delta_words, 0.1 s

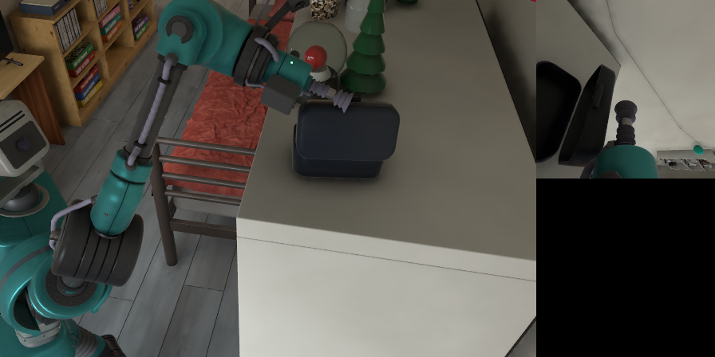R 98 300 447, 91 29 -29, 16 -90 -40, 40. Camera 1901, 2 68 73, 100 -3 0

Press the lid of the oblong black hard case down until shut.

R left 3 down 12 near 4 tipleft 1
